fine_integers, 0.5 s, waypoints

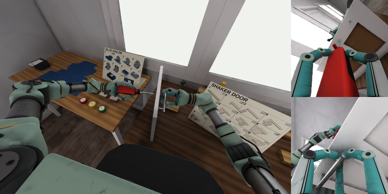R 528 60 269, -10 99 -1, 3 0 -100, 7, tips 0 -12 131, 10 6 132, -10 6 132. L 509 223 271, 11 -99 -3, -86 -8 -50, 41, tips 0 25 145, 25 -16 145, -26 -17 145. Base. Head 16 48. Camera 102 24 725, 64 19 -75, 28 -96 0
52841,5974,26879,-15740,-1070,532,720,0,-1175,13134,967,631,13164,-992,582,13227,50904,22349,27104,10339,-15785,16411,4101,0,2476,14518,2522,-1614,14494,-2598,-1658,14502,0,0,0,2862,8403

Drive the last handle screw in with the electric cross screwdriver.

52773,6139,26810,-15727,-1109,519,0,0,-68,12422,-866,-296,11658,1113,-121,11532,50755,22524,27189,10246,-15796,16371,2596,-100,1545,14141,-584,-612,13002,697,-848,12998,-2,5,4,2865,8403
